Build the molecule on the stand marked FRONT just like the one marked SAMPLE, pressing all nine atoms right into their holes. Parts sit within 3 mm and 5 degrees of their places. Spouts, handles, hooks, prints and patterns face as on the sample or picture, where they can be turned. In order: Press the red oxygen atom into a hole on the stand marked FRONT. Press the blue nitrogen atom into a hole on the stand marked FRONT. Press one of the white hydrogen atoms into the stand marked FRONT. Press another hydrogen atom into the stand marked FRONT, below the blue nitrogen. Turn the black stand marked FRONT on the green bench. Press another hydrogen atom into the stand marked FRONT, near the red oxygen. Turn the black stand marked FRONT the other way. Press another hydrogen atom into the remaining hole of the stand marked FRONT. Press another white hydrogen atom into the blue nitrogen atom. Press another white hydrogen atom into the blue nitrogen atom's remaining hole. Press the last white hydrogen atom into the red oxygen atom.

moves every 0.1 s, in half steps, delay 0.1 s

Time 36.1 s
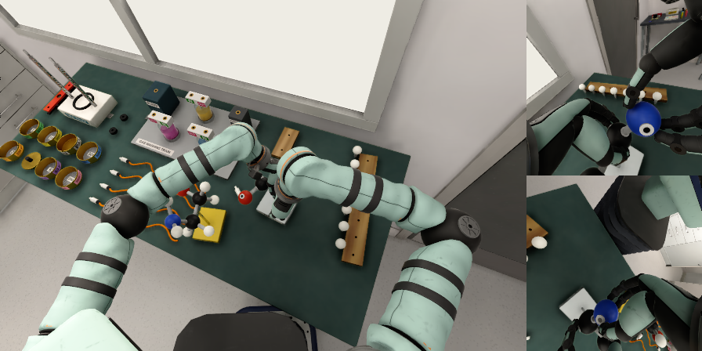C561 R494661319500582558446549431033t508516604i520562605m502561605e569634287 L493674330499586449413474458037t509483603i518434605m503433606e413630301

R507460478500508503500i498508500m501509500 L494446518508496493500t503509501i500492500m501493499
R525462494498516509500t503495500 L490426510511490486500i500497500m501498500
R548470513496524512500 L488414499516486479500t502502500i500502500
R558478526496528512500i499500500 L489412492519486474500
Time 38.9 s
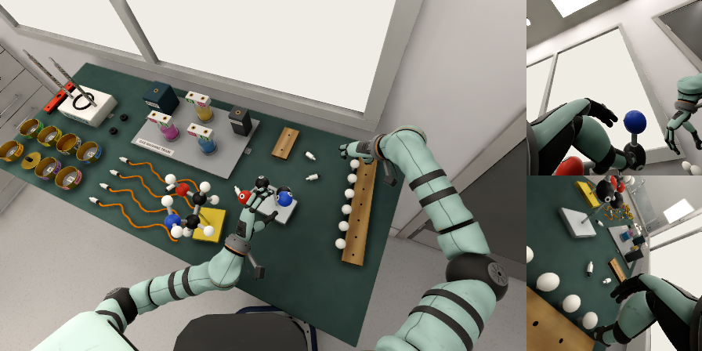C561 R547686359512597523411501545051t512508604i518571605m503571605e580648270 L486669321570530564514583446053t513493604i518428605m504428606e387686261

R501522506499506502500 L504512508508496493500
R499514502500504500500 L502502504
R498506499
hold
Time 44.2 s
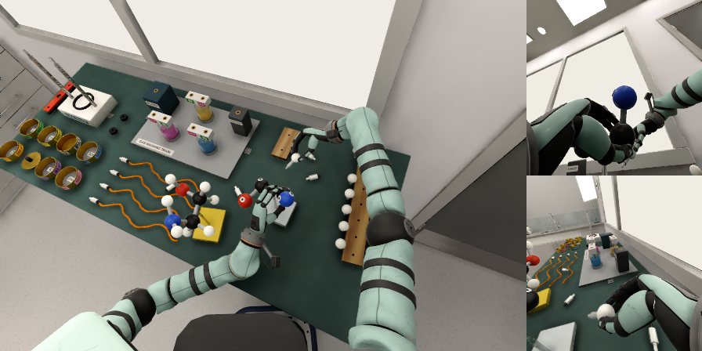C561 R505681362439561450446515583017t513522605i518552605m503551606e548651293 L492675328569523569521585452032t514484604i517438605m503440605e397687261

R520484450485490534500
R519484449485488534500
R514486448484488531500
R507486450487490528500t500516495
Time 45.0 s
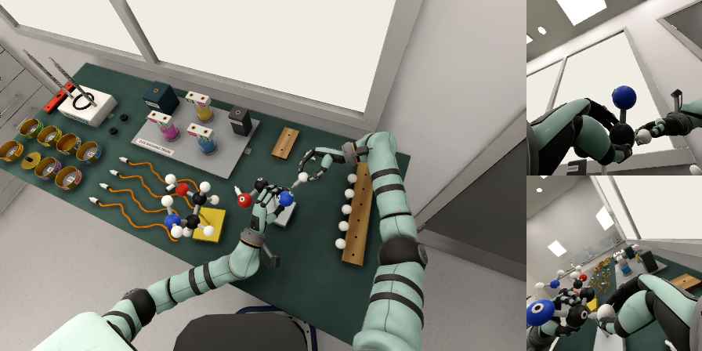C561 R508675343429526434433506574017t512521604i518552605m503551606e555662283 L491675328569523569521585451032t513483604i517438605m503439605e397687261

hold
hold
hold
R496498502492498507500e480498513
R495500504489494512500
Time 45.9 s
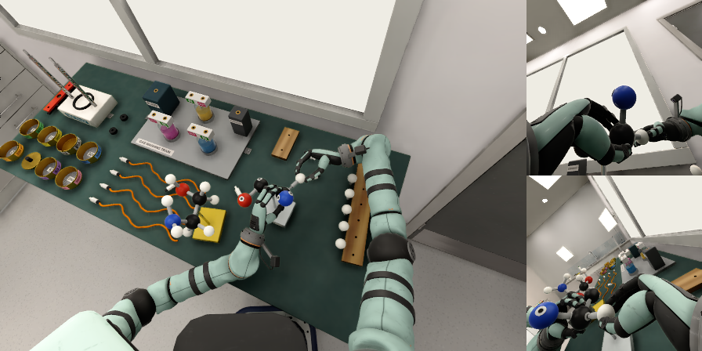C561 R506676343430517430430506571017t512521604i518552605m503551606e550663285 L491675328569523569521585451032t513483604i517438605m503439605e397687261

hold
R496498495
hold
hold
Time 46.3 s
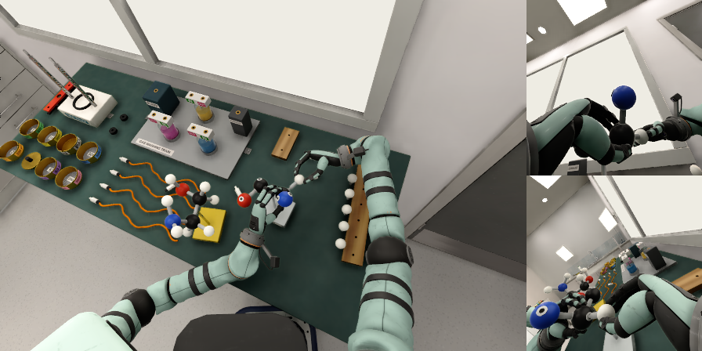C561 R506676342430517431430506572017t512521604i518552605m503551606e549664284 L491675328569523569521585451032t512483604i518438605m503439605e397687261

R490498490497500500500t502517495m501492496 L505498504498502499500t502480495i499515497m501507499
R484498485494500501500t502518494i500489496 L506496505t503468488i499523493m501511497
R484500485494498501500t502519494 L508496506496504499500t504462483i499527490m501514496
R485500486t502521494i499489496 L511496508t505461483m501513496
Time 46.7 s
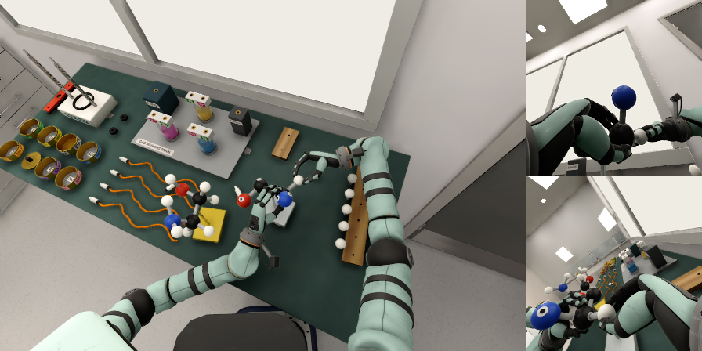C561 R505676341430515430431507572018t512521604i518551605m503551605e549666283 L491675328569523568521584450031t512484604i517439605m503440605e396687261

R485500486496498499500t503525492i498486495m500492497 L513496510497502498500m500513495
R484500485t504528490i498484494m500491497 L514498511
R484500485 L514498511498502499500t506462485i501524492m501512496
L511498508t506464486i501522493
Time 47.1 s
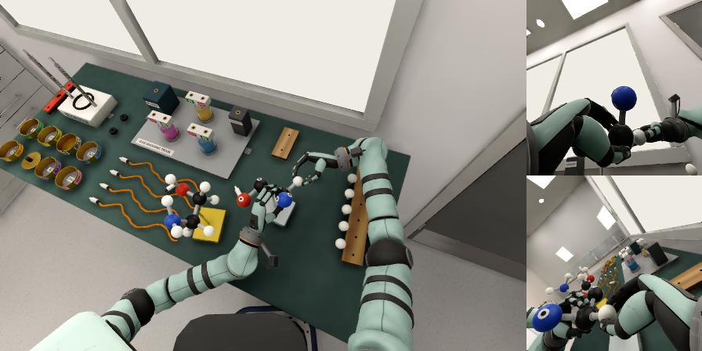C561 R504676341431514429430510571017t510521604i517551605m503551605e549666282 L492675328571524567521583448031t510484604i516440605m502441604e397687261

Rt505526491i500485494 Lt506465487i501521493m501510497
Lt505466488
R488500489t504519495i500489496m501494498 L510498507t504474493i499515496m500507498
R493498492503500500500t501507499i500496499m500498499 L502498501504498501500t501491499i499505499m501502500
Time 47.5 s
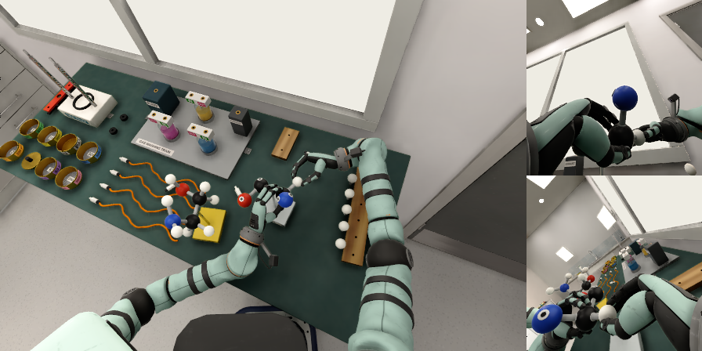C561 R504675341431514429430509571017t510521604i516551605m502551605e549666282 L492675328571525566521582447031t511485604i518441605m503442604e396687261

R498498499507502500500t500499500i500501500m500501500 L496498495506496502500t500501500i500499500m501499500
R500496500t500499500i500501500 L498496496t500501500i500499500m500499500
Rt500498500i500502500m500502500 L500496497t500501500i500498500m500498500
R505496504t500498500i500502500m500503500 L495496494t500501500i500498500m500498500
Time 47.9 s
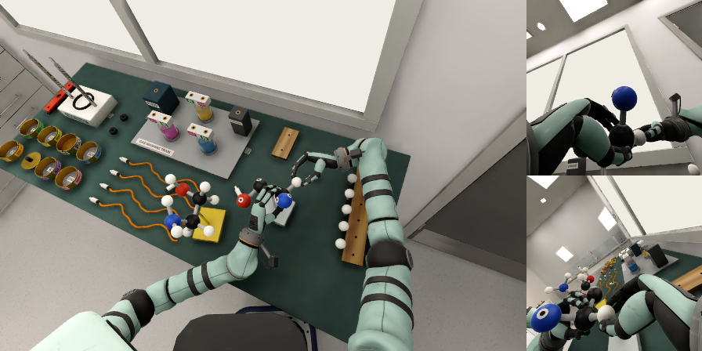C561 R504675341430516430430507571021t510519604i516552605m502552605e549666282 L491675328570524568521584449035t511487604i518439605m503440604e396687261

R511494508t500495500i500507500m500507500 L488492486t500505499i500494500m500494500
R520490517503500500500t501491500i500512500m500513500 L478484473499500504500t501509500i500490501m500488501e472498494
R524486521507502498500t502487500i501517500m501517500 L469474462498500509500t502508500i500492501m500490501e462498491
R513482502512508494500t502491500e504508491 L480448457495498516500t502503501e472496497
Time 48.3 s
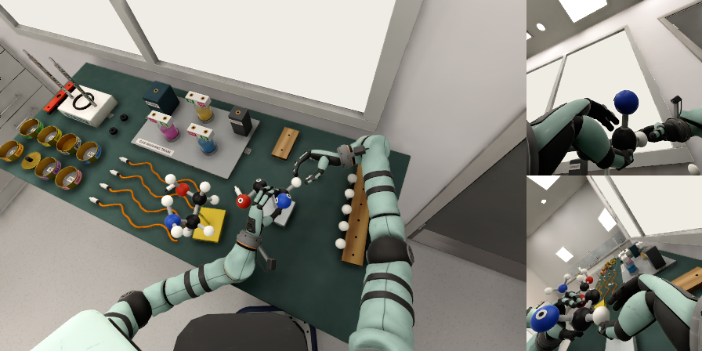C561 R507675343430516430430506572031t510515604i517559605m502558605e549663285 L489674325569525568520584449045t511491604i518433605m503434604e393687260

R498478479517514490500t502495500m501508500e515546456 L495428456491496526500t501499500e494494511
R491476466520516490500t501499500 L510422457489496532500e518490523
R486478462519514492500 L520428457489498534500e539488532
R484480468519512492500 L528440459489502534500e553488533
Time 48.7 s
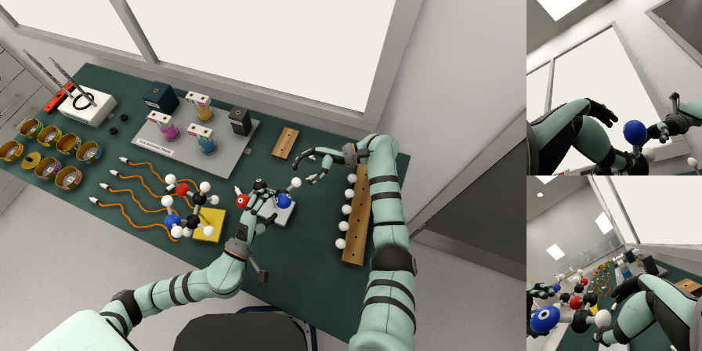C561 R507671341426528439437502578053t512506604i517571605m503571605e552669278 L486661316562541567506583444053t512494604i518429606m503428605e391686261

R485484474518510493500 L532452461486506535500e564488531
R486488479515506494500 L535466464485510534500e569486525
R486490485515504494500e508508483 L539478464484514531500e568486519
R490490487514502495500 L540486467486516529500
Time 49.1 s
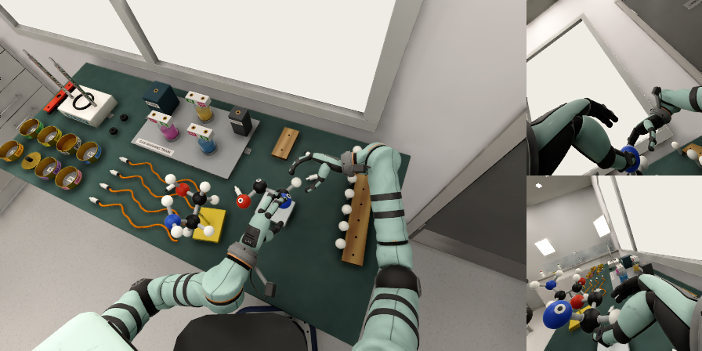C561 R504669336424542451444494582053t512506604i517571605m503572605e554676269 L494651307550564558480574436053t512494604i518429606m503428605e409683268

R493492490514502495500 L540494470484518528500
R492492491514502495500 L536500475484522525500e539470532
R490494493514500495500 L533506480484524525500e517454553
R491496496514500495500 L531514486483524522500e503446560
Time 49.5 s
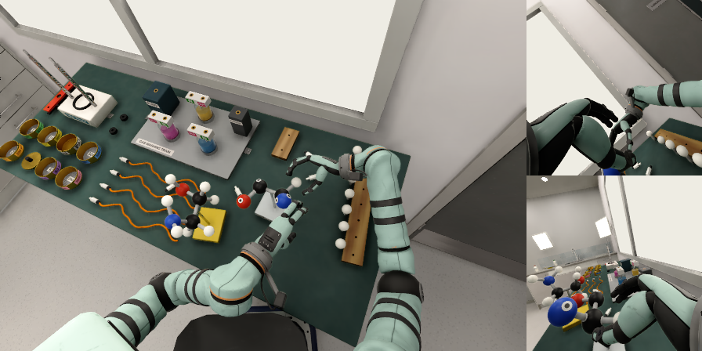C561 R503668334424549456445488583053t512506604i517571605m503572605e555677267 L502651301543578545459562433053t512494604i518429606m503428605e417679271

R492496494516500495500 L530520487483526520500e493440560
R493496492516498495500 L530526490484528518500e481434561
R493494492516498495500 L530532493486530515500e474428561
R492494491518498493500 L530542497487534510500e470438547
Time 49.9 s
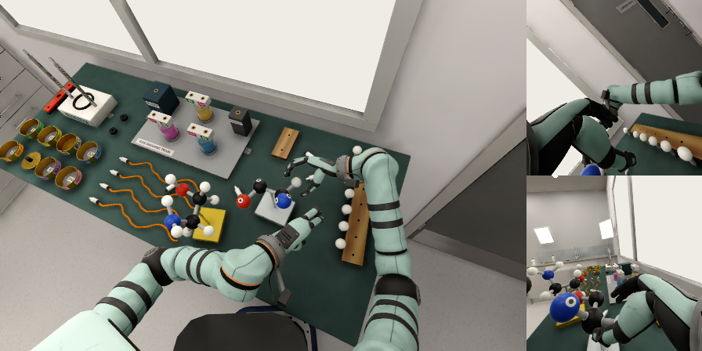C561 R502668334427556462444481580053t512506604i517571605m503572605e553679266 L509656298536589528437545437053t512494604i518429606m503428605e416666284

R492496491518498493500 L530554500491536506500e474468525
R490498493519498492500 L528566503497536498500
R490498493520496493500 L528576506503534492500
R492498494520496493500 L524582508510530487500
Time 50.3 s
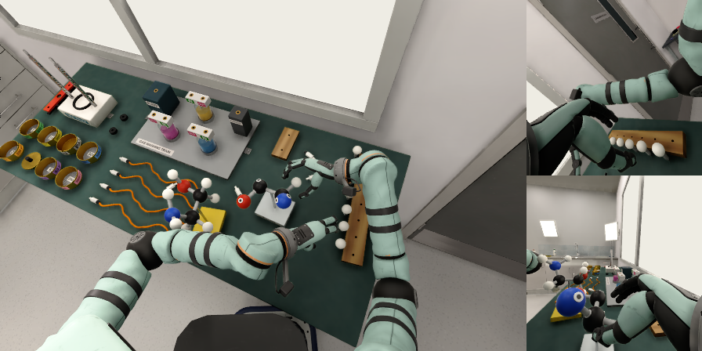C561 R500668332430565470442473577053t512506604i517571605m503572605e552680265 L517668297537592514420538453053t512494604i518429606m503428605e411659290

R493500492518498493500 L522582507513526482500
R492498491516498495500 L520572503513520482500
R492500491512498497500 L519558502511514488500
R492502494507498498500 L514542501508510493500
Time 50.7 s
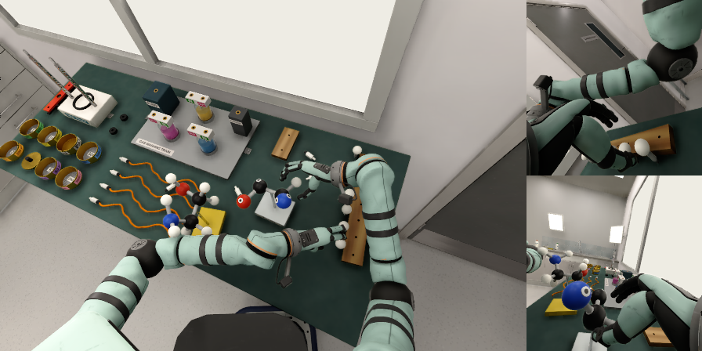C561 R499669331434572478438466571053t512506604i517571605m503572605e551682263 L523685299548587513418550473053t512494604i518429606m503428605e409665286

R494504495504500498500 L510528500
R494502495 L506514499501502498500
L503506500
hold
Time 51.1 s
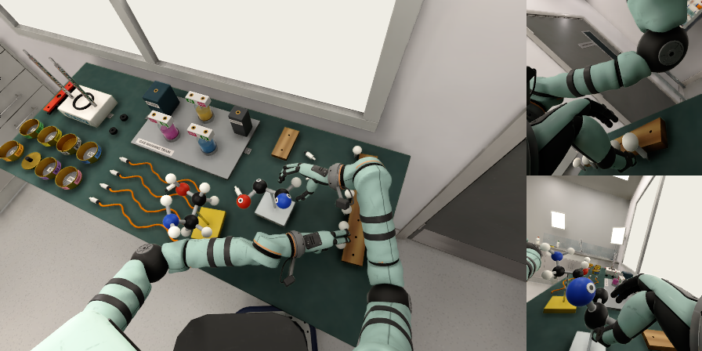C561 R498670331435574480438464569053t512506604i517571605m503572605e549683262 L526693299551585513418553479053t512494604i518429606m503428605e411667285

R497498498
hold
hold
hold
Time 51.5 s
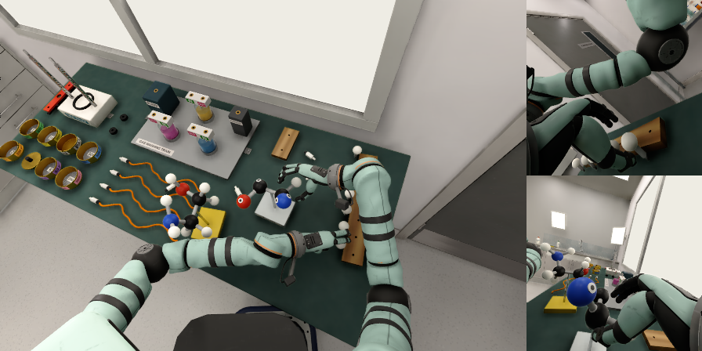C561 R498670331435574480438464569053t512506604i517571605m503572605e549683262 L526693300552585513418553479053t512494604i518429606m503428605e411667285

Le502514487
Le506534469
Le508544459
Le514544455
